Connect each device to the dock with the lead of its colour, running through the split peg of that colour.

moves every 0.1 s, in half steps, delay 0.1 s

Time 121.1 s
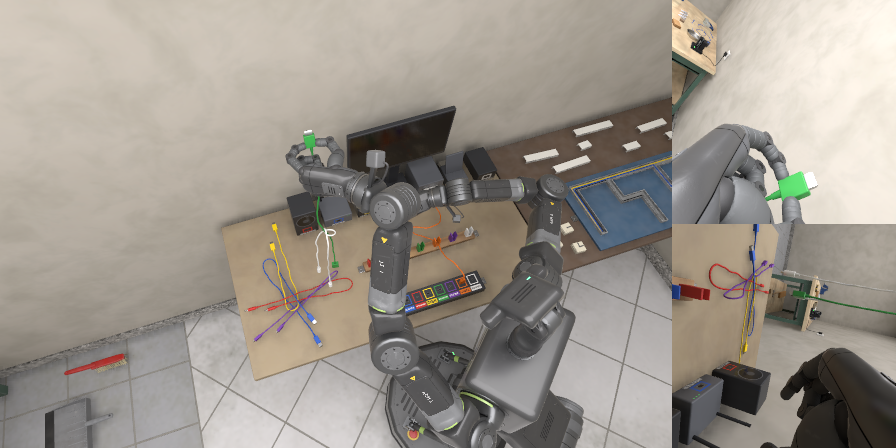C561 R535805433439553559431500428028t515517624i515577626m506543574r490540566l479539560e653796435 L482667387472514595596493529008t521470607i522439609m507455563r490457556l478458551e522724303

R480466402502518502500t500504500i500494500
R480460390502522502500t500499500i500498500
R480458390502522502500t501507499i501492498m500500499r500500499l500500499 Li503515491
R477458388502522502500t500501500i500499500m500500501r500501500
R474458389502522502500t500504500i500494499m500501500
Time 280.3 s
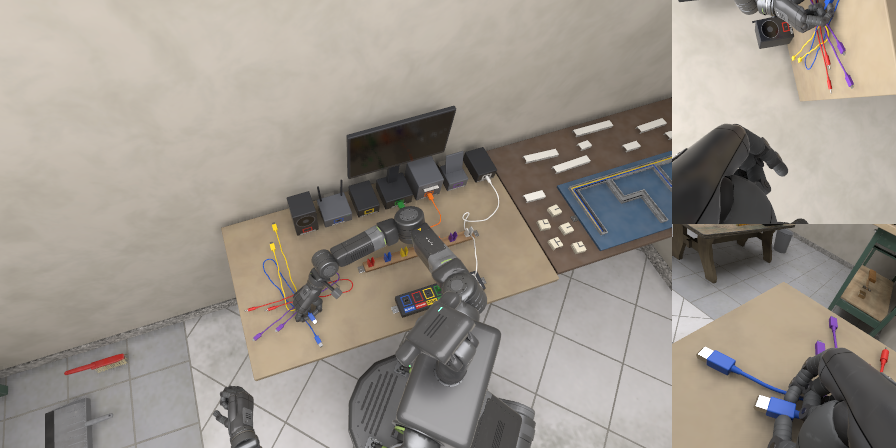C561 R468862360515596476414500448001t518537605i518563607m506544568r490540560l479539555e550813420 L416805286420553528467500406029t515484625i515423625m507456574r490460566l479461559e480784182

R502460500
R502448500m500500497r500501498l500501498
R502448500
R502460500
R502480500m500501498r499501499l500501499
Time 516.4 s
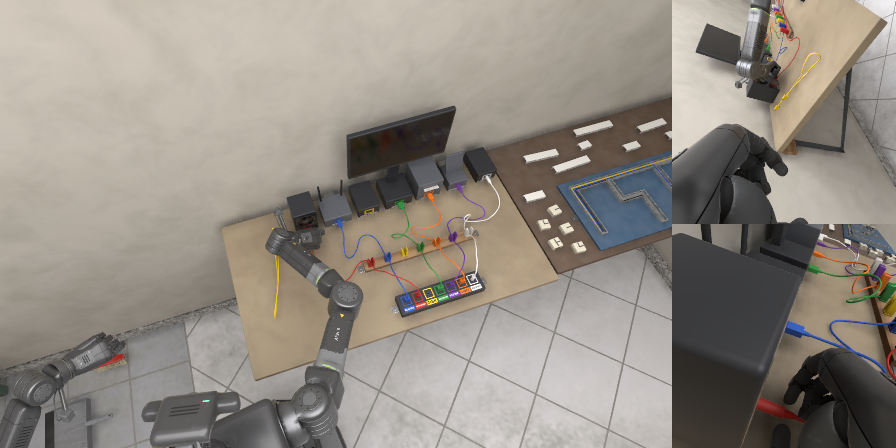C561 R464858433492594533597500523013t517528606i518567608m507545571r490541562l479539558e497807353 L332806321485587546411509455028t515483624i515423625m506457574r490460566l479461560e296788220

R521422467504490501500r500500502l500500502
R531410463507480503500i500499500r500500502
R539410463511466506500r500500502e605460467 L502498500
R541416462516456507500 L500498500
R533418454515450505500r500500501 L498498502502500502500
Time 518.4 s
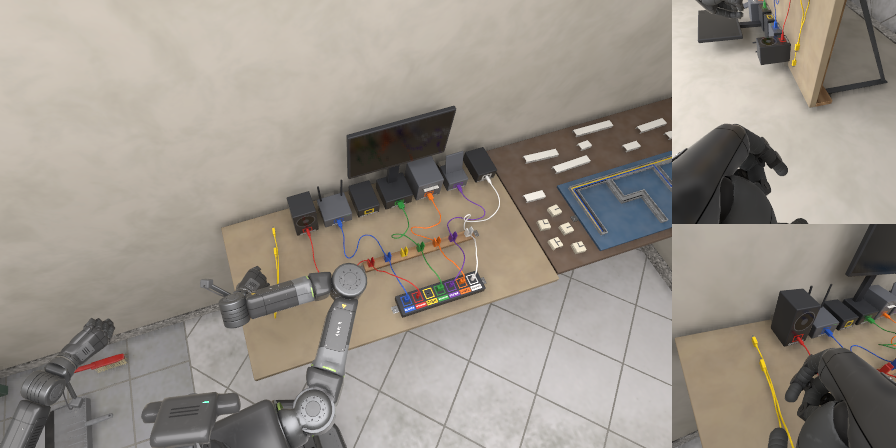C561 R421812368470593519552499586015t518525607i517568608m507544574r490540566l479539560e499780357 L318806337461557573412501452029t515483624i515423625m506457574r490460566l479461560e296790219

R477496478498496498500e468476503 L497496507505500505500
R494498491
hold
hold
hold
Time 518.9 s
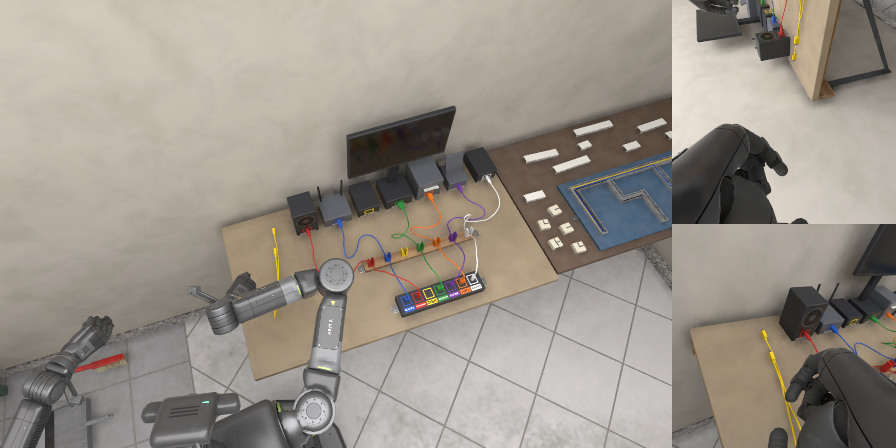C561 R416811364470594517550500587015t518525607i517568608m507544574r490540566l479539560e491774359 L317805339459553574412500452029t515483624i515423625m506457574r490460566l479461560e296791219

L502498498
B500502497
B502508489
B504516477
B507525464
B510533453
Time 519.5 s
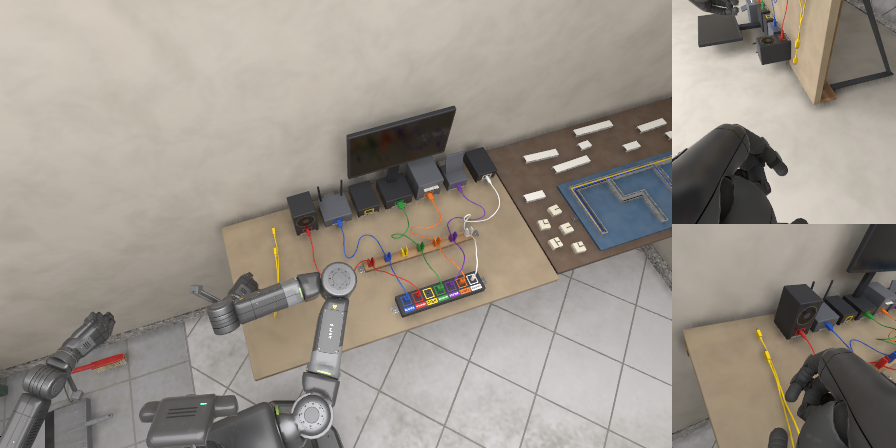C561 R417811364471594518554500584015t518525607i517568608m507544574r490540566l479539560e491774356 L317805343462553576410500456029t515483624i515423625m506457574r490460566l479461560e292791223

R496498499 B512540442
B514545435
B515548429
B517552424
B517553422
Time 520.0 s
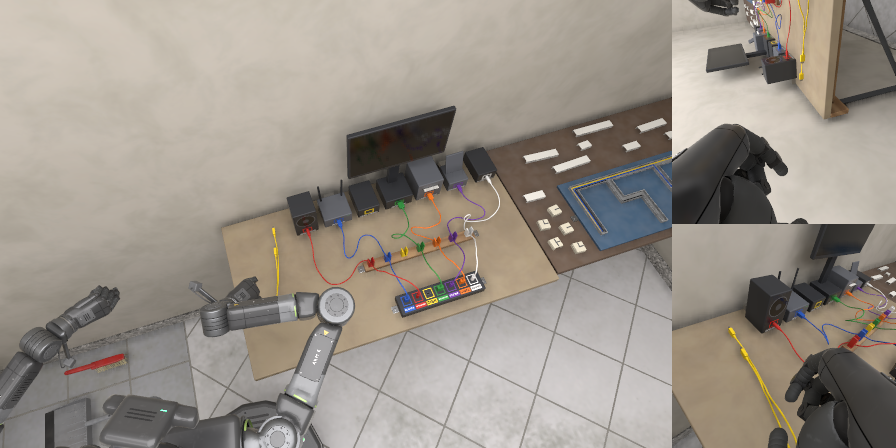C561 R420811363476594525572500570015t518525607i517568608m507544574r490540566l479539560e491774339 L318805365481553583403500478029t515483624i515423625m506457574r490460566l479461560e268791252

B517553422
B517552423
B516550426
B514546433
B512541441
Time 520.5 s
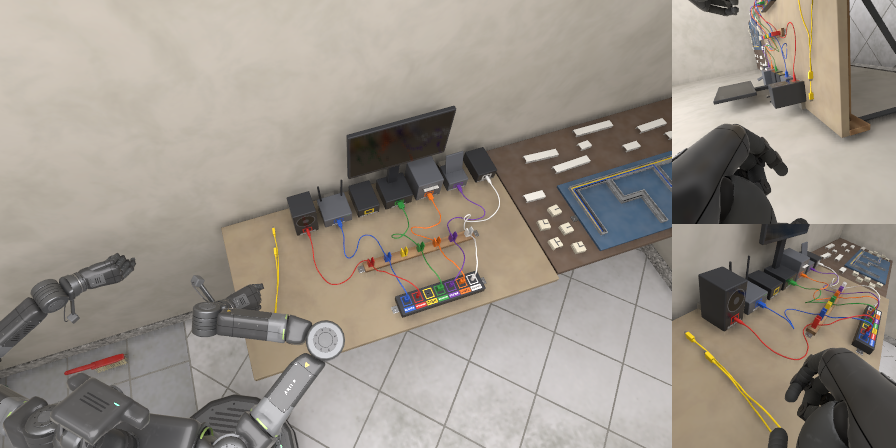C561 R423811360484594530588500547015t518525607i517568608m507544574r490540566l479539560e485774317 L326805391505553585400500506029t515483624i515423625m506457574r490460566l479461560e247791296

B510533451
B508527461
B505519473
B502510486
hold
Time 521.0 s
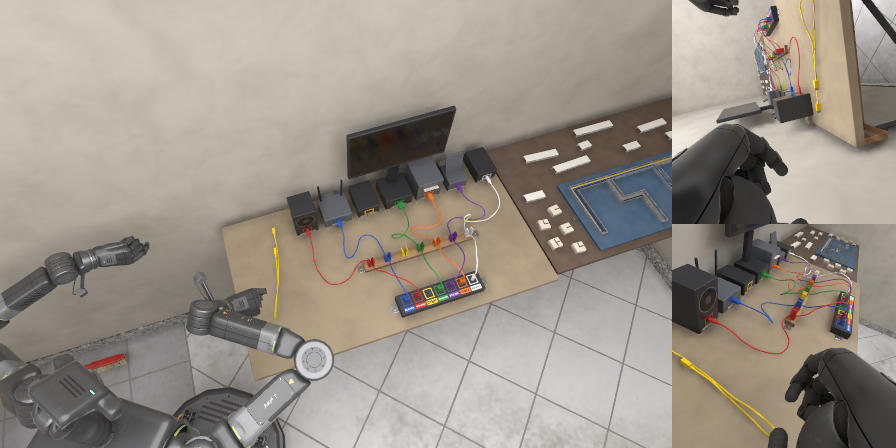C561 R425811359489594532594500533015t518525607i517568608m507544574r490540566l479539560e479774305 L333806404517553583402500521029t515483624i515423625m506457574r490460566l479461560e240791326

hold
hold
hold
hold
hold
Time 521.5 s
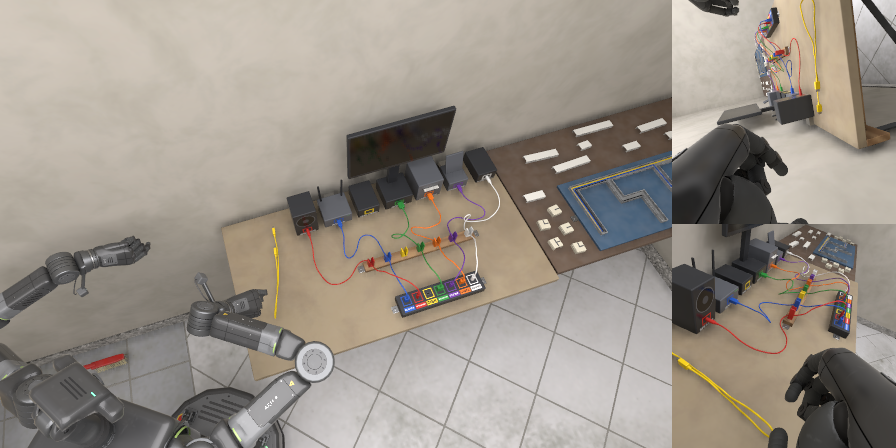C561 R425811359489594532594500533015t518525607i517568608m507544574r490540566l479539560e478774305 L334805404518553583402500521029t515483624i515423625m506457574r490460566l479461560e240791327

L502498498
hold
hold
R500526498t500505500i501495500e498496500
R498556500498500500500e498488500
R498586502496500499500i500495500e497498505
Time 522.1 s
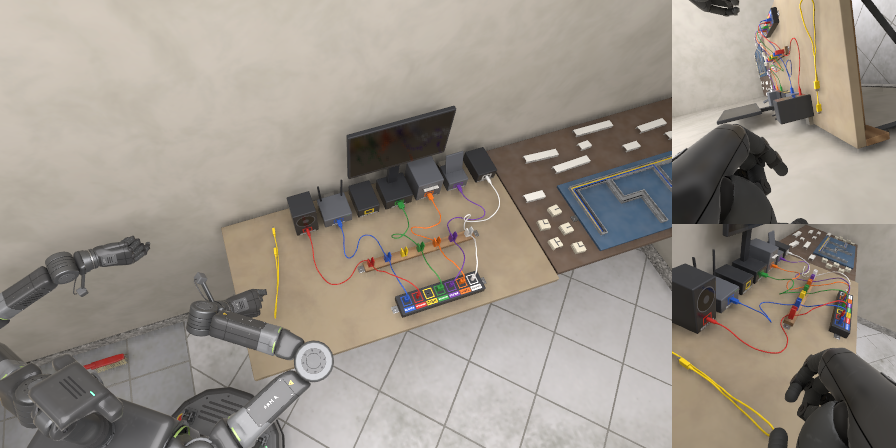C561 R425813359489594532594500533014t518526607i517567608m507544574r490540566l479539560e478774305 L333806404518553583402500521029t515483624i515423625m506457574r490460566l479461560e240791327

R499602504i500495500e490528512
R498616502496498499500t500502500i500495500e489554515
R498618502496498499500i501495500e490564512
R499614504496500499500t500503500e487562513
R501604504498500498500t500504500i500498500e489564506
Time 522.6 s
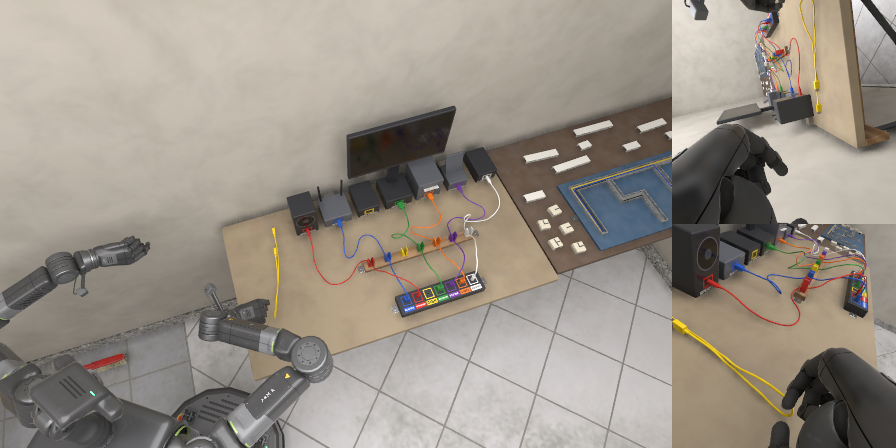C561 R424841360490595528594500534005t518532607i518559608m507544574r490540566l479539560e476782308 L333806404518553583402500521029t515483624i515423625m506457574r490460566l479461560e240791327

R511584506498500498500e495554497
R524560509t500504499
R537536510498500500500t500501499i500497499l500500499
R546514512t501505496i502492496m500500498r500500498l500500498 L502498498
R548502514t500499500i500499500m500500501r500500501l501500500
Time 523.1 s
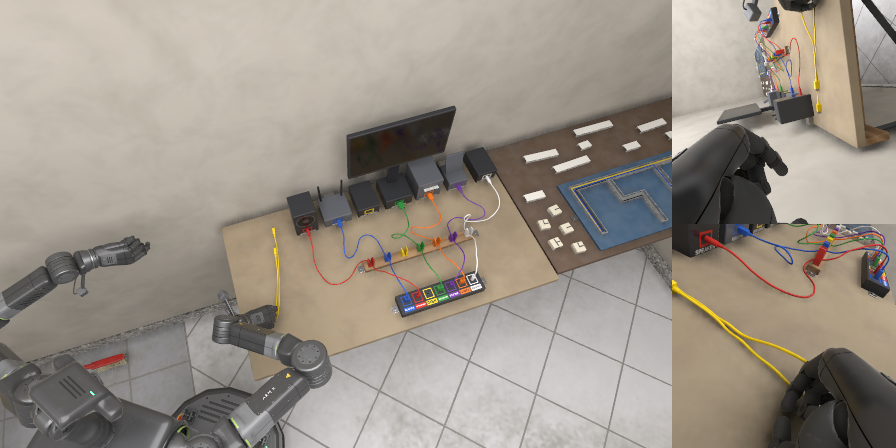C561 R428861362491596526594500534000t518536606i518557608m507544574r490540566l479539560e476794307 L333806404518553583402500521029t515483624i515423625m506457574r490460566l479461560e240791327

R548498514t500500501i500503501r500500501
R546498512l500500501
R541498511e517488482
R539500510e513488485
R535502509
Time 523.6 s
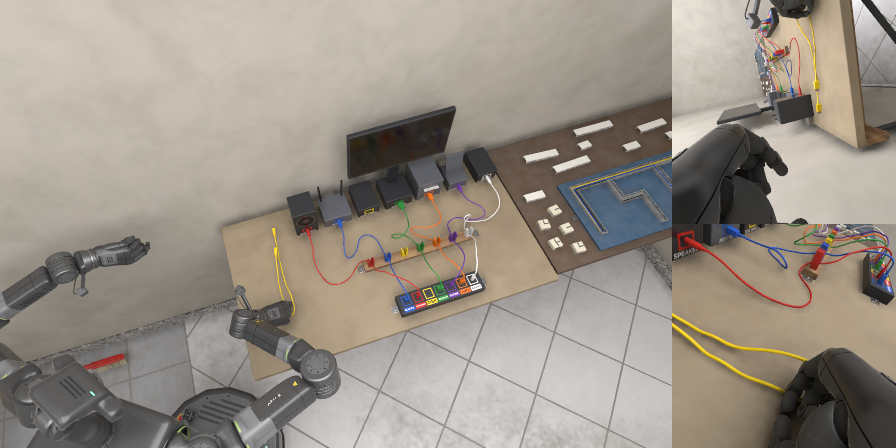C561 R440862366490596526594501534000t518537606i519557608m507544575r490540566l479539560e481792301 L334806404518553583402500521029t515483624i515423625m506457574r490460566l479461560e240791327

R519500504
hold
R500498498
hold
R504498499
R519496504
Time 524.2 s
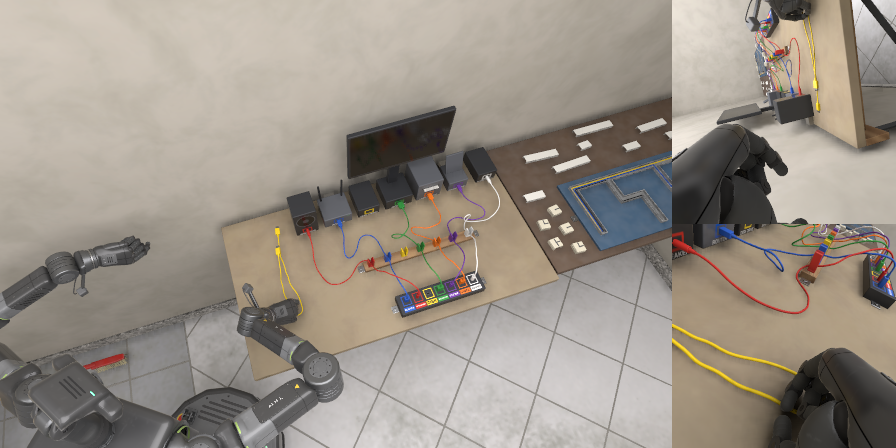C561 R445862368490596526594500534000t518537607i519557608m507544575r490540566l478539560e483791299 L333806404518553583402500521029t515483624i515423625m506457574r490460566l479461560e240790327

R537496508
R540502506
R534508497
R523508483
R516504472
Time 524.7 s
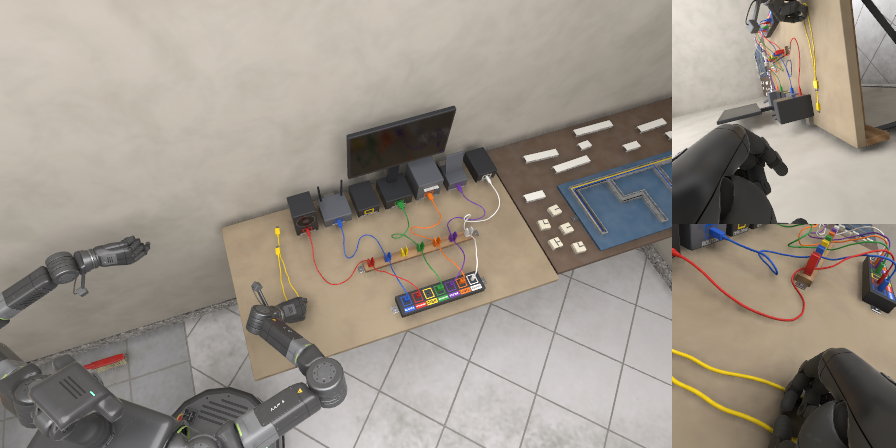C561 R452863369490596526594501534000t518537607i519557608m507544575r490540566l478539560e485791295 L334806404518553583402500521029t515483624i515423625m506457574r490460566l479461560e240790327

R516504462i499500500
R523502456t499500500e521492465
R532502450e523490456
R541502446498498498500e527488445
R547502443
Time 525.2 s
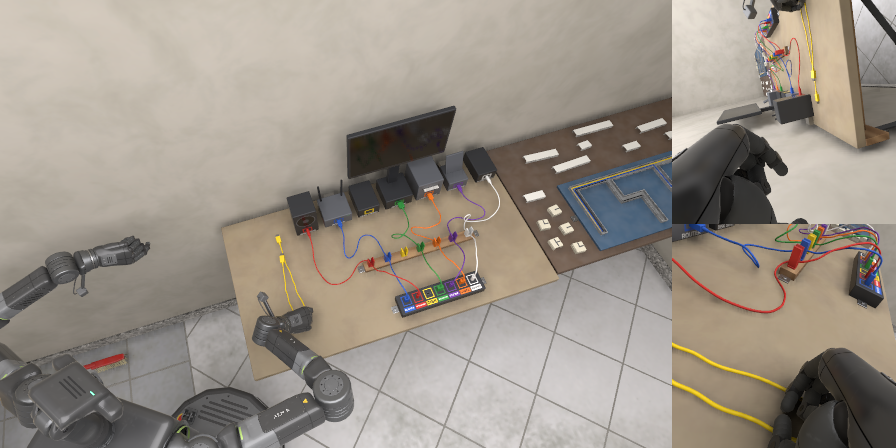C561 R458863360490596526594500534000t518537606i519557607m507544575r490540566l478539560e490789286 L333806404518553583402500521029t515483624i515423625m506457574r490460566l479461560e240791327

R547504443498498498500
R547502445496498499500t498500501
R545502445496498501500i499500501
R545500445498498500500
R540492450498498498500t499500500
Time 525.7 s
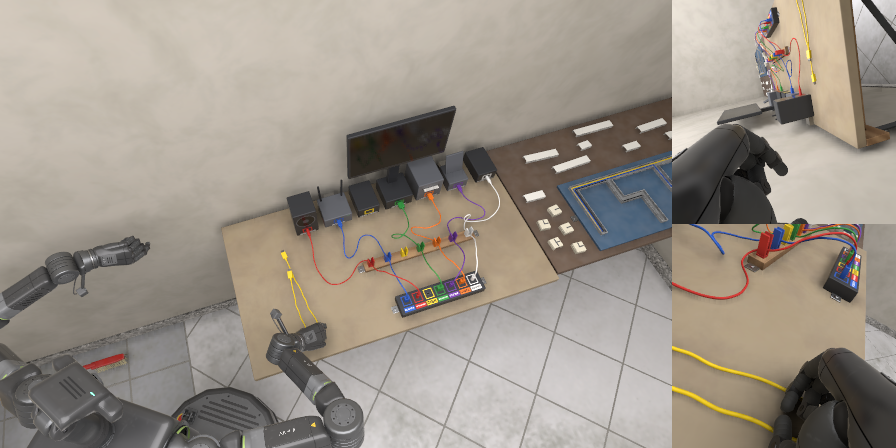C561 R470863346491597524593500536000t517537607i519557608m507544575r490540566l478539560e496787268 L333805404518553583402500521029t515483624i515423625m506457574r490460566l479461560e240791327

R520462481
R496434521500500500500e501478504
R473436563502502502500t501500500i500500499e492478557
R459458593504504501500e482486596
R453474611504506501500e472494615
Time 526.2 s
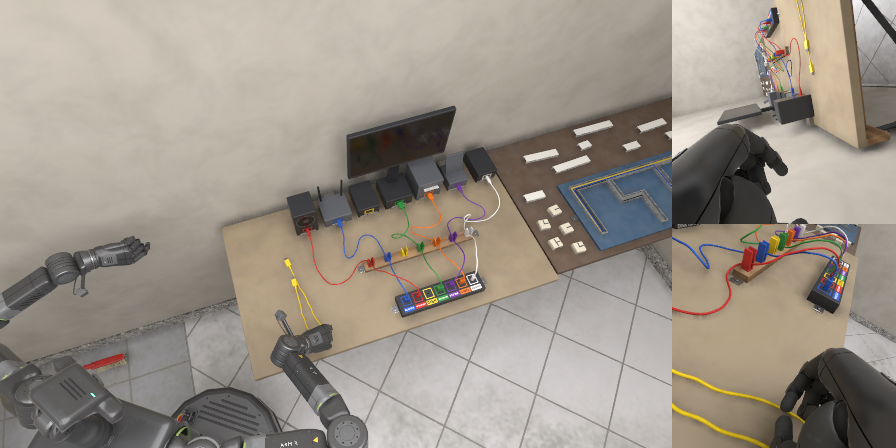C561 R473853346491597524593500536000t517537607i518557608m507544575r490540566l478539560e497783264 L334805403518553583402500521029t515483624i515423625m506457574r490460566l479461560e240790327

R453480613504506501500e462498615
R452480609504506501500e454498608
R452478609506506501500e447498602
R450480609507506503500e439500597
R450480609507506503500e436502590
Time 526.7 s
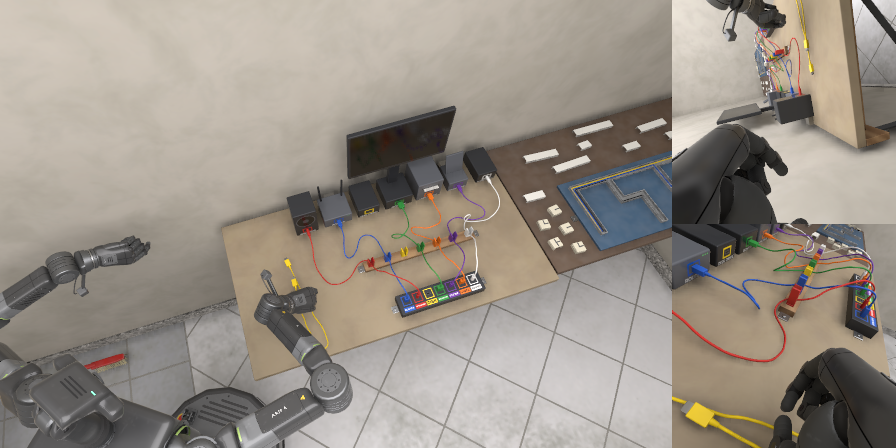C561 R460848376491596528595500531000t517537607i519557608m507544575r490540566l478539560e487782293 L334805404518553583402500521029t515483624i515423625m506457574r490460566l479461560e240791327

R454482606504506501500e429504585
R456482600504506501500e427504576
R464484580506504501500e439504556
R474488559e450504542
R490492529502502500500
